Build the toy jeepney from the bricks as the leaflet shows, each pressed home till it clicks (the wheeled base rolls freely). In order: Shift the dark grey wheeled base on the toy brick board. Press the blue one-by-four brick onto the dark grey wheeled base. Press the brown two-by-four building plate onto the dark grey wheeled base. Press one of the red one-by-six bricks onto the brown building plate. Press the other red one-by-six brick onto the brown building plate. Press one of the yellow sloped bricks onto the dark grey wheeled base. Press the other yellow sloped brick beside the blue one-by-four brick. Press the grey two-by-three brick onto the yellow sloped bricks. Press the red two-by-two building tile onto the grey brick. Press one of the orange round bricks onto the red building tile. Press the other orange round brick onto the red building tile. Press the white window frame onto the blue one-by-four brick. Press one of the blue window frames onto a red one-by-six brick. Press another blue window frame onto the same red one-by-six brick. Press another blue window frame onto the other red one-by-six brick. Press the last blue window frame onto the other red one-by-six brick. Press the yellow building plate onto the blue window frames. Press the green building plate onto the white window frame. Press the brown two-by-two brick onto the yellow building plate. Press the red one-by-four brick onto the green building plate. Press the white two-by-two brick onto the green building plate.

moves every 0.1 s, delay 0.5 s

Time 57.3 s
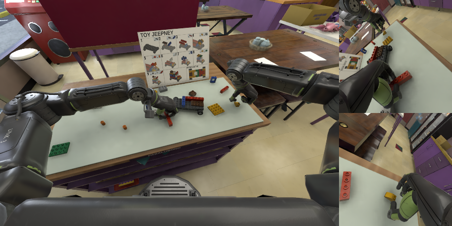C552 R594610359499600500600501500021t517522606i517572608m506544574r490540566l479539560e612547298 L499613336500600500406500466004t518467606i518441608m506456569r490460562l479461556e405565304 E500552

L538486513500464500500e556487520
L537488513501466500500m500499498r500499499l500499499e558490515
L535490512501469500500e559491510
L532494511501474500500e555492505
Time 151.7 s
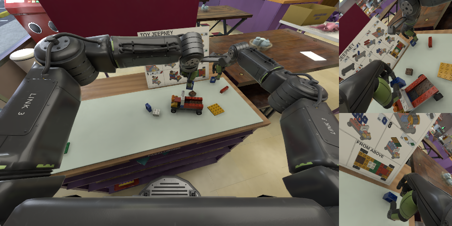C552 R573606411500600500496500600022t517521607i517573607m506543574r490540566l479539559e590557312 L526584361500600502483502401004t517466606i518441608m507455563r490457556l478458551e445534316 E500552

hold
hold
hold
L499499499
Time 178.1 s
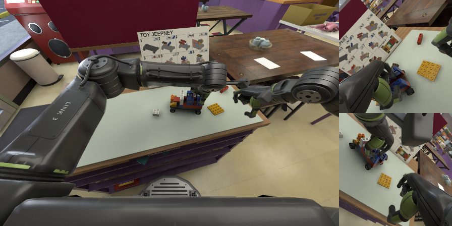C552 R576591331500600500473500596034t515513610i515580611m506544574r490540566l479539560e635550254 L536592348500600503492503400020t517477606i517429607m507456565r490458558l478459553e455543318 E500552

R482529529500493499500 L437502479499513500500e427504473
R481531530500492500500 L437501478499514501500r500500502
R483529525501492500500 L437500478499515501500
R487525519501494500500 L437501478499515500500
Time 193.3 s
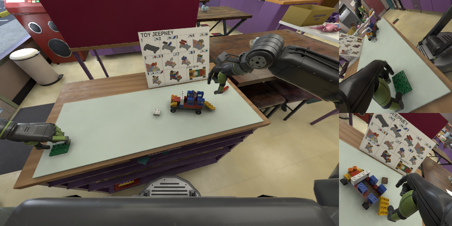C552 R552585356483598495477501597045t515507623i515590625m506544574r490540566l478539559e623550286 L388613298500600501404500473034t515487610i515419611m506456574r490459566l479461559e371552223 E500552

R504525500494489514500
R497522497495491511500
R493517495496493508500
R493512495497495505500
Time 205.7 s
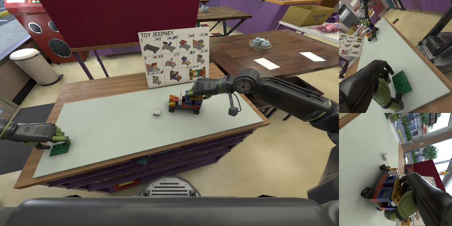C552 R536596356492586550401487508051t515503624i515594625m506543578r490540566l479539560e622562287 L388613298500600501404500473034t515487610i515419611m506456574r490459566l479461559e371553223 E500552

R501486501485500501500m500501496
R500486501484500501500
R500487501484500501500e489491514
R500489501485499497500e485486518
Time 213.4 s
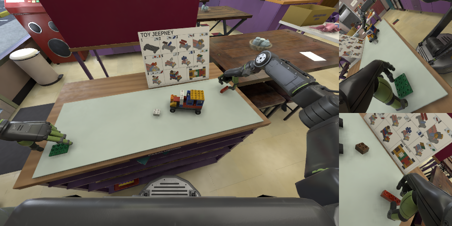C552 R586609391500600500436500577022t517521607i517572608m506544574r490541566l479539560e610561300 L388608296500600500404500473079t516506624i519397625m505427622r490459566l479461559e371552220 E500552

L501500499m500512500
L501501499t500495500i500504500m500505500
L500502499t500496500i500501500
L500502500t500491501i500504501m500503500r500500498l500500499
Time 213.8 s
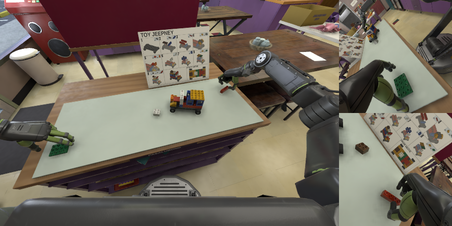C552 R586609391500600500436500577022t517521607i517572608m506544574r490541566l479539560e610561300 L388608296500600500404500473096t515512623i524394624m506394625r490459566l479461559e371552220 E500552

Lt500496500i500502500m500502500r500501500l501500500
L501500499t500499500i500499500m500501500
L501501499t500502500i500498500r500500501l500500501
hold
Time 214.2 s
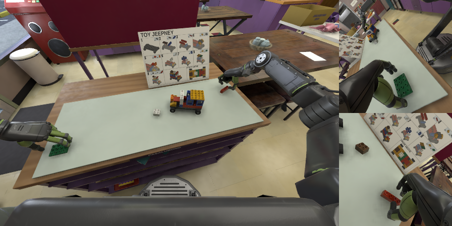C552 R586609391500600500436500577022t517521607i517572608m506544574r490541566l479539560e610561300 L388609296500600500404500473078t515501624i524408625m506407625r490459566l479461559e371552220 E500552

hold
hold
L500499500500501500500m500501500
L500501500t500498500m500502500
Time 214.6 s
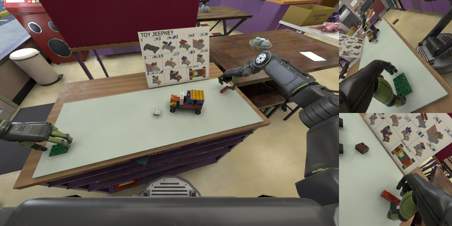C552 R586609391500600500436500577022t517521607i517572608m506544574r490541566l479539560e610561300 L388610296500600500404500473072t515496624i524409626m506409625r490460566l479461559e371552220 E500552

L500504499t500493500i500502500m500504500r500500498l501500498
L500505499t500499500i500499500m500501500r500500499l501500500
L500505500t500495500i500503500m500503500r500500499l500500499
L500505500t500502500i500501500m500499500r500500501l500500501
L500503499
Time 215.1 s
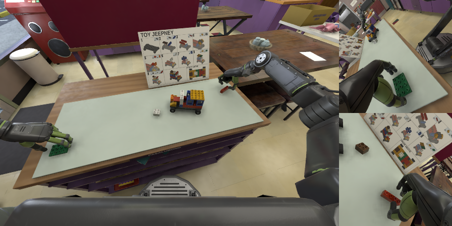C552 R586609391500600500436500577022t517521607i517572608m506544574r490541566l479539560e610561300 L388610296500600500404500474074t515498625i524409626m506409625r490460566l478461560e371552221 E500552

L501501499
Lt500503500
hold
Lt500503499
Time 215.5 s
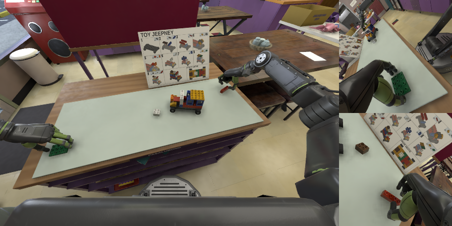C552 R586609391500600500436500577022t517521607i517572608m506544574r490541566l479539560e610561300 L388613296500600500404500474068t515494625i524409626m506412625r490460565l479461559e371552221 E500552

Lt500498500i500503500m500505501
Lt500496500
Lt500495500i500503500m500505500
L499501499i500504500m500505500
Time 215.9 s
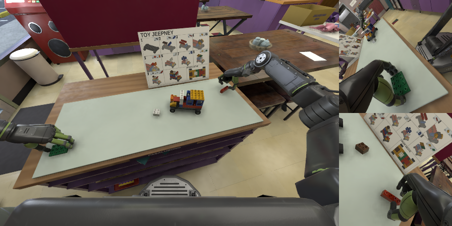C552 R586609391500600500436500577022t517521607i517572608m506544574r490541566l479539560e610561300 L388613297500600500404500474068t515495624i523411626m506412625r490460566l479461560e371552221 E500552

Lt500496500
Lt500495500i500504500m500505500
Lt500499500i500499500
hold
Lm500505500
Lt500498500m500501500
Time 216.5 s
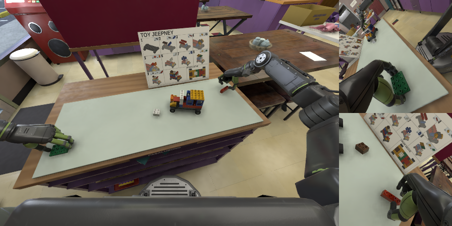C552 R586609391500600500436500577022t517521607i517572608m506544574r490541566l479539560e610561300 L388613297501600501404501474062t515492624i523415626m506414625r490460566l479461560e371552221 E500552

Lt500493500i500503500m500503500r500500499l500500499
Lt500489500i500505500m500505499r500500497l500500497
Ll501500497
Lt500489499m500506499r500500497
Lt500493500m500504500r500500497l501499498
Ll500500498
Lr500500497l500500498
L501500499
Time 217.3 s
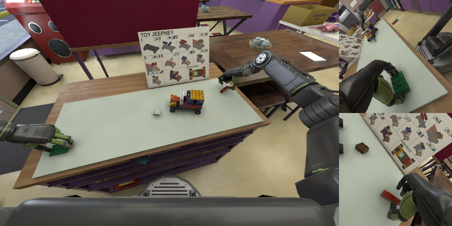C552 R586609391500600500436500577022t517521607i517572608m506544574r490541566l479539560e610561300 L388613297500600501404501474059t515490624i524416626m506416625r490460564l479460558e371552221 E500552

L503493500
L507486502500498500500i500503500r499499499l500499499
L516486507500495500500t501492499m500504499
L525490511500493500500r500498499
L524494510500494500500i500504499r500499500
L518496507500496500500m500505500
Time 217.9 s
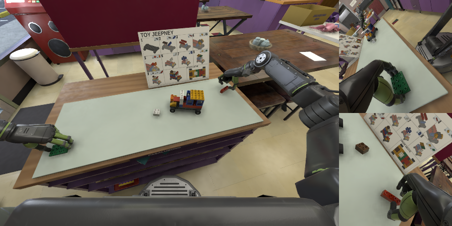C552 R586609391500600500436500577022t517521607i517572608m506544574r490541566l479539560e610561300 L388613297500600500404500474059t515490625i524416626m506416625r490460560l479460554e371552221 E500552

L510498503
hold
hold
Lt500491500
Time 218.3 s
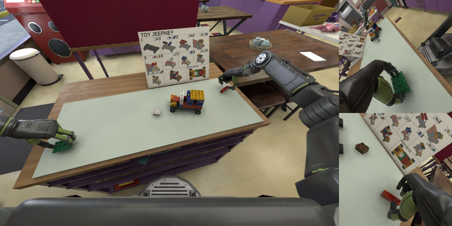C552 R586609391500600500436500577022t517521607i517572608m506544574r490541566l479539560e610561300 L396608300500600500406500466057t515488624i524417626m506417625r490459559l478459554e371552222 E500552

hold
hold
L500505500
L500512500
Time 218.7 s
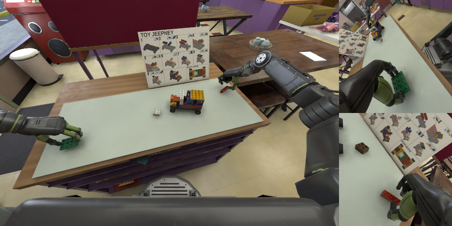C552 R586609391500600500436500577022t517521607i517572608m506544574r490541566l479539560e610561300 L399608302500600500407500464056t515489624i524417625m506418626r490458559l479459554e371552223 E500552

L501512499
L501507499
hold
L500500500i499503500m500506498
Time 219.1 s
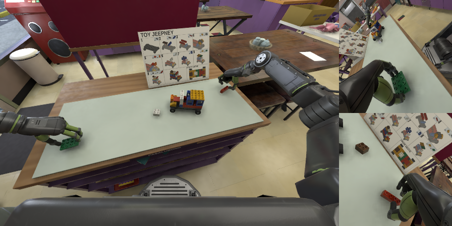C552 R586609391500600500436500577022t517521607i517572608m506544574r490541566l479539560e610561300 L399608302500600500407500464056t515488625i524417625m506418626r490458559l479459554e371552223 E500552

hold
hold
Lt500494499m500503499
L500499499t500498500i500501500m500500501
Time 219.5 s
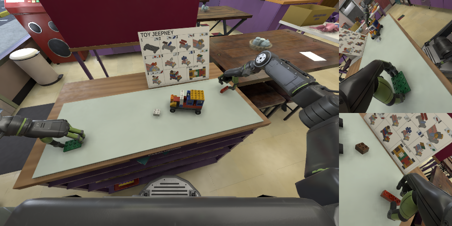C552 R586609391500600500436500577022t517521607i517572608m506544574r490541566l479539560e610561300 L399612302500600500407500464054t516487625i524418625m506418626r490458559l479459554e371552223 E500552

L500498500t500501500i500499500m500498501
L500496500t500504500i500496500m500496501
L500492500t500505500i500494500m500493500
L501488499t500511500i500489500m500489500r500500502l500501502
L501487499l500502503
L501489499
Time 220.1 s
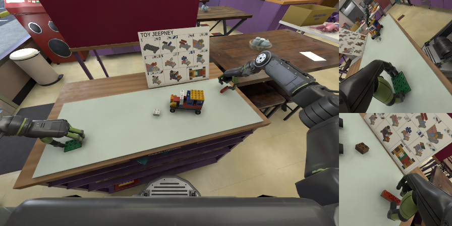C552 R586609391500600500436500577022t517521607i517572608m506544574r490541566l479539560e610561300 L399612302500600500407500464053t515488625i523419625m506419625r490458559l479459554e370552223 E500552

L500494499r500500502l501501503
hold
Lr500500502
Lr500500502l500500502
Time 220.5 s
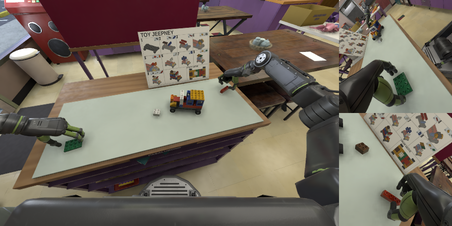C552 R586609391500600500436500577022t517521607i517572608m506544574r490541566l479539560e610561300 L399608302500600500407500464074t515497625i523408625m506408625r490459561l478460555e371552223 E500552

hold
Lt500502500i499498501m500505499
Lt500505500i497494501m499523492r500501501
Lt500509499i494490499m499544471
Lt500510499i494491498m500542455r500501501
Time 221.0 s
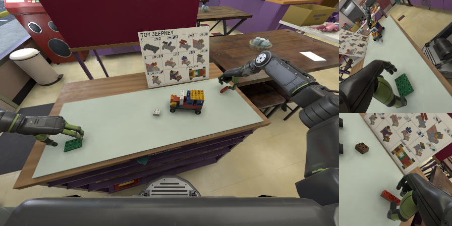C552 R586609391500600500436500577022t517521607i517572608m506544574r490541566l479539560e610561300 L399607302500600500407500464077t515500625i523407625m506407625r490459563l479461558e371551223 E500552

Lt500508499i495494498m501524460
Lr500500501
Lm500501492
hold
Lt500496501i500504501
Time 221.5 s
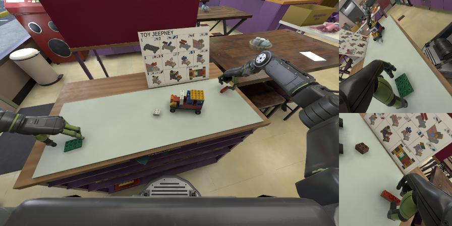C552 R586609391500600500436500577022t517521607i517572608m506544574r490541566l479539560e610561300 L399607302500600500407500464071t515506624i519399625m504443607r490459565l479461560e371551223 E500552

L501500499500506500500t500484501i500518499
L501502499500516500500t500484499i500517497
L501503500500521500500t500487496i500514492
L501502500500522500500t500490490i501513484
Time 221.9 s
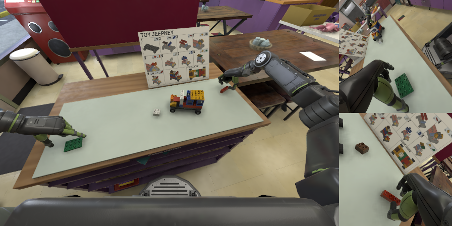C552 R586609391500600500436500577022t517521607i517572608m506544574r490541566l479539560e610561300 L399607302500600500407500464072t515512623i515394624m506457575r490460566l479461560e371551223 E500552

L501502499500523500500t500489485
L501501499500523500500t501489487i500503493
L501500499500523500500t500495492i500501498
L501499499500523500500t499501500i500502499
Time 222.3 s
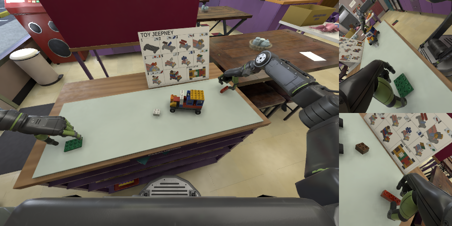C552 R586609391500600500436500577022t517521607i517572608m506544574r490541566l479539560e610561300 L399608302500600500402500479048t515497623i516412622m506457574r490460566l479461560e370552226 E500552

L501499499500523500500t499499501i500506498m500500498r500500498l500499499
L501499499500523500500t500499499i500501500m501500500r499500500l500499500
L501500499500522500500t501498498r500500501
L501500498500522500500m500500501r500500501l501500501
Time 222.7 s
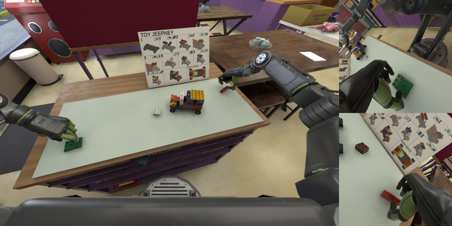C552 R586609391500600500436500577022t517521607i517572608m506544574r490541566l479539560e610561300 L400609301500600500401500514029t516484608i516422608m506457574r490460566l479461560e369552235 E500552

L501501498500523500500i500499500
L500503499500523501500
L501504499500522500500e502499517
L501504499500522500500e502498515
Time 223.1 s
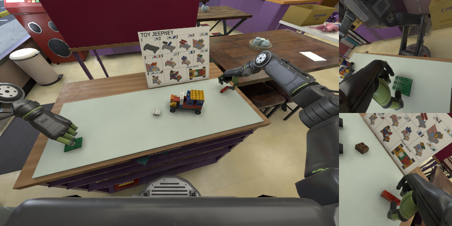C552 R586609391500600500436500577022t517521607i517572608m506544574r490541566l479539560e610561300 L400609301501600500414501551027t516483607i516425607m507457574r490460566l478460559e369552245 E500552

L501504499500522500500e502500514
L501506499500522500500e502501513
L501504499500515500500
hold
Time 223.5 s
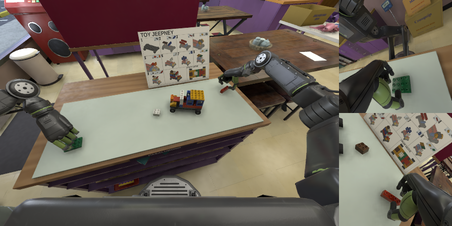C552 R586609391500600500436500577022t517521607i517572608m506544574r490541566l479539560e610561300 L400610301500600500433500575027t516482607i516424608m506457574r490460566l479461560e370553251 E500552

hold
hold
hold
L500502499
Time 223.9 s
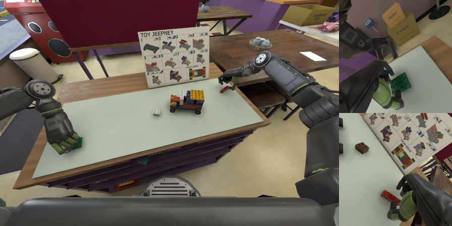C552 R586609391500600500436500577022t517521607i517572608m506544574r490541566l479539560e610561300 L400613301501600500462501593027t516482607i516424608m506457574r490460566l479461560e371552258 E500552

L500505499
L500506499
L500505499
L500504500501501501500
L500503500
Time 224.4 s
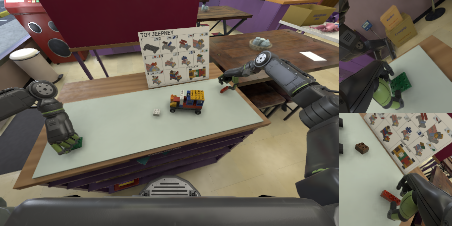C552 R586609391500600500436500577022t517521607i517572608m506544574r490541566l479539560e610561300 L400614301501600499463501593027t516482607i516424608m506457574r490460566l479461560e371553258 E500552

L500501499500500500500
hold
hold
hold
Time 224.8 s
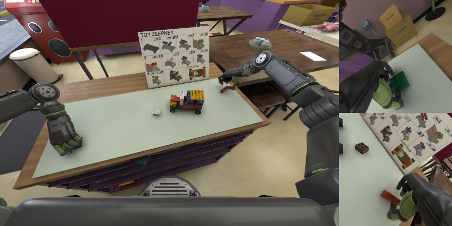C552 R586609391500600500436500577022t517521607i517572608m506544574r490541566l479539560e610561300 L400616301500600500463500593027t516482607i516424608m506457574r490460566l479461560e371553258 E500552

hold
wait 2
Lt500494499i500505500
hold
Lt500499500i500501500
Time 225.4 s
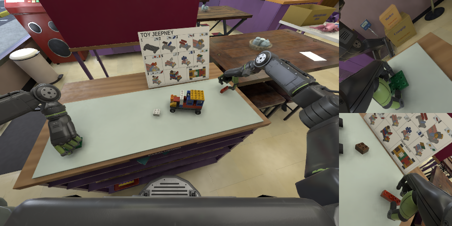C552 R586609391500600500436500577022t517521607i517572608m506544574r490541566l479539560e610561300 L400617301500600500463500593026t516482607i516425608m506457574r490460566l479461560e371553258 E500552

Lt500497499i501503499m500500499r500500499l500500499
Lt500494499i501505498m500500497r500500497l500500497
Li501506498
Lm500500497r500500497l501500497
Lm500500497r500500497l501500498
Lm500500497l501500498
Lm500500497r500500497l500500498
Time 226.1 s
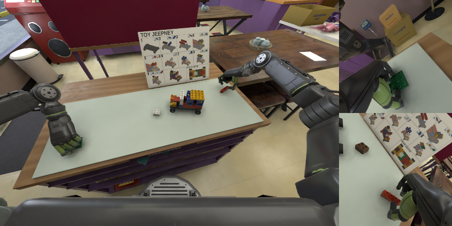C552 R586609391500600500436500577022t517521607i517572608m506544574r490541566l479539560e610561300 L400617301500600500463500593026t516482607i516425608m506457574r490460566l479461559e371553258 E500552

hold
Lm500500497r500499497l500500498
hold
Lm500500497r500499498l500499498
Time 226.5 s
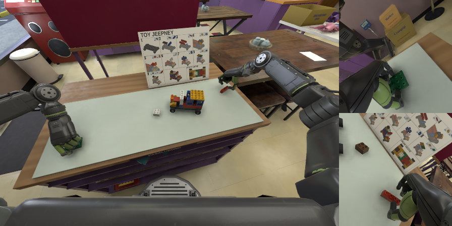C552 R586609391500600500436500577022t517521607i517572608m506544574r490541566l479539560e610561300 L400617301500600500463500593026t516482607i516425608m506456569r490460561l479460556e371553258 E500552

hold
Lm500499498r499499498
hold
Lm500499499r500499499l500499499
Lt500497499i500503499
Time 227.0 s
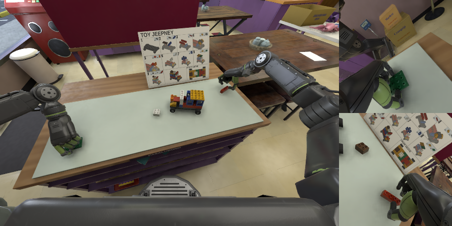C552 R586609391500600500436500577022t517521607i517572608m506544574r490541566l479539560e610561300 L400617301500600500463500593026t516482607i516425608m506456565r490459558l479460553e371553258 E500552

Lt501500500i500501500m500501501r500500501l500500501
Lt499502501i500498500m500501501r500501501l500501501
Lt499503501i500497500
L500499498m500500501r500501501
Lt500501500m500500505r500501504l500500503
Lm500500506
Lm500500506l501501503
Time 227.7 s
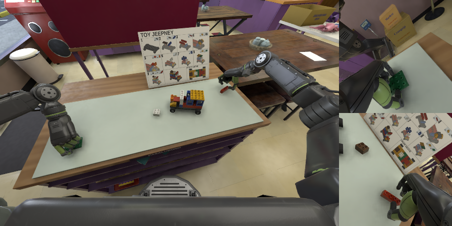C552 R586609391500600500436500577022t517521607i517572608m506544574r490541566l479539560e610561300 L400617301500600500463500593027t517482607i516425608m506456564r490458557l478459552e371553258 E500552

L501498500t500500499m500500505r500500502l500500502
Lm500500504r500500502l500500502
L500496499r500500502l500500502
L500493499r500500502
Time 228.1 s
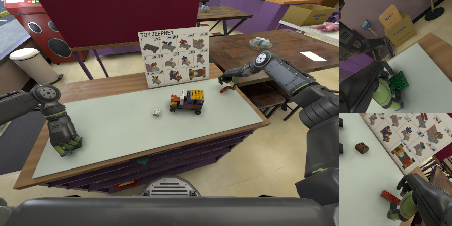C552 R586609391500600500436500577022t517521607i517572608m506544574r490541566l479539560e610561300 L400617301500600500463500593030t516485608i516422608m506456568r490460561l478460555e371553258 E500552

L500489499r500500502l501500501
L501487499r500500502l501500501
L501489499r500500502
Ll500501501
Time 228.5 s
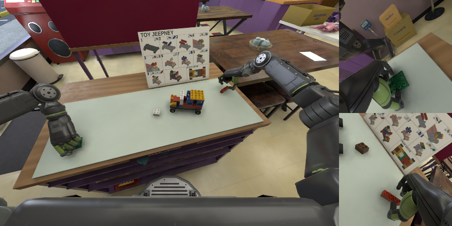C552 R586609391500600500436500577022t517521607i517572608m506544574r490541566l479539560e610561300 L400616301500600500463500593030t516484607i516422608m506457573r490460563l478460557e371553258 E500552

hold
hold
L500503499t500498500
L500507500t500497499i500503499m500500499r500500499
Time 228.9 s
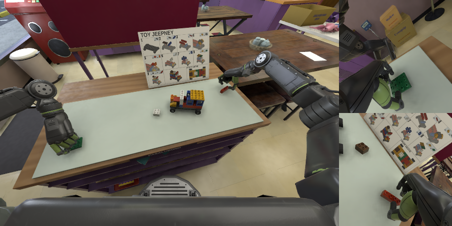C552 R586609391500600500436500577022t517521607i517572608m506544574r490541566l479539560e610561300 L400612301500600500463500593030t516484607i516422608m506456574r490460565l479460558e371552257 E500552

L500508500i500504500m500500501r499500500
L500507499i500502499m500500501r500499500
L500506499t500496499i500503499m500500499r500499498l501500499
L501505499t500499500i500501500m501500500r501500500l501500500
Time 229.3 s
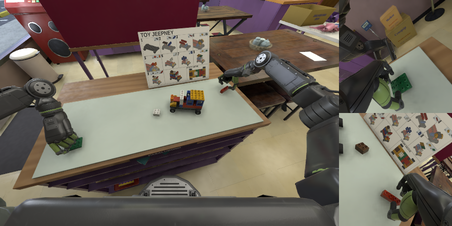C552 R586609391500600500436500577022t517521607i517572608m506544574r490541566l479539560e610561300 L400612301500600500463500593030t516484607i516422608m506456574r490460566l478461559e371552257 E500552

Lt500498500i500503500m500500499r500500499l500500499
L500500499t501501501i500500501m500500501r500500501l500500501
hold
Li500499500
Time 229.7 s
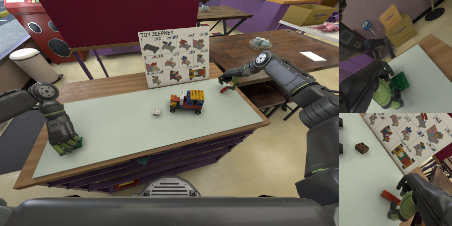C552 R586609391500600500436500577022t517521607i517572608m506544574r490541566l479539560e610561300 L400616301500600500463500593025t516481606i516425607m506456574r490459565l479461559e371553258 E500552

Lt501497500
hold
Lt501495500
Lt500499500i500503500
Lt500497499i501505499m500500497r500500498l500500498
Lt500496499i501507498r500500497l501500497
Lt500497499i500504499m500500497
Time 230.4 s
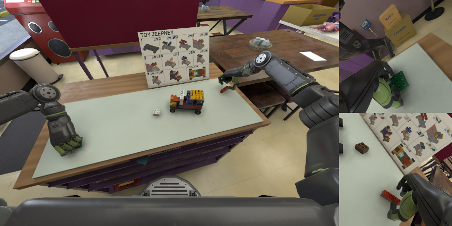C552 R586609391500600500436500577022t517521607i517572608m506544574r490541566l479539560e610561300 L400617301500600500463500593023t516479606i516425607m506456574r490459566l479461559e371553258 E500552

Lm500500497r500500497l501500497
Lt500497500i500503500m500500497r500500497
Lt501496499m500500497l500500498
Li501504499m500500497r500500497l500500498
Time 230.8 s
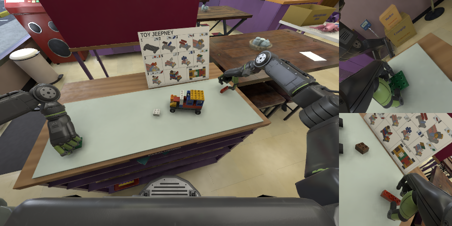C552 R586609391500600500436500577022t517521607i517572608m506544574r490541566l479539560e610561300 L400616301500600500463500593022t516479606i516426607m506456573r490459565l479461558e371553258 E500552

L501499500t501495499i501505499m500500497l500499498
L503493501500499500500m500500497r500499497l500499498
L507486502500498500500m500500497
L518486507500495500500
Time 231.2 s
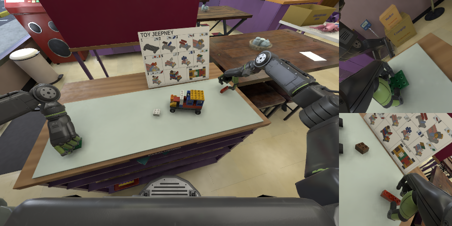C552 R586609391500600500436500577022t517521607i517572608m506544574r490541566l479539560e610561300 L400617301500600500463500593019t516477606i517429607m506456569r490460561l479461555e371553258 E500552

L528490512500492500500m500499498r499499498l500499499
L532494513500491500500
L529496512500492500500e505497517
L523497509501494500500e505496515
